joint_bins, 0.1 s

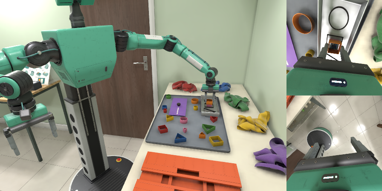R joints 14 86 -18 132 -96 90 -137, 382 -409 281, 0 0 -100, 0 -100 0, 110. L joints 65 72 -99 67 96 -57 -69, 511 678 54, 1 0 -100, 89 46 1, 40. Torso joints 762. Base. Camera 1008 -503 640, -65 65 -39, 73 69 -7

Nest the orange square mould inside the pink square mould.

128 128 128 128 128 128 128 255 126 127 128 126 129 130 127 87 128 128 128 128
